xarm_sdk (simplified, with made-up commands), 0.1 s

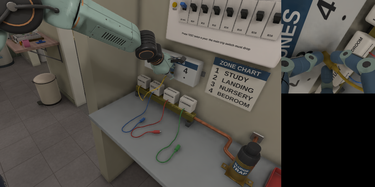R 748 -245 239, 74 -6 -67, -66 14 -74, 13, tips 0 -16 147, 13 5 147, -12 5 145. Camera 118 -540 584, 67 48 -56, 60 -80 3
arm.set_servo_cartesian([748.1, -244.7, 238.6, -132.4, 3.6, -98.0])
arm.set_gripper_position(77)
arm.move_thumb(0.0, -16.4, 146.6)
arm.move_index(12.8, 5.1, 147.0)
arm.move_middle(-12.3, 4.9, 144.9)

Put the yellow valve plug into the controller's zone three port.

arm.set_servo_cartesian([746.8, -244.9, 236.6, -132.2, 3.6, -98.0])
arm.set_gripper_position(0)
arm.move_thumb(0.0, -16.8, 146.8)
arm.move_index(-1.0, 0.9, 140.2)
arm.move_middle(0.7, 1.6, 138.9)
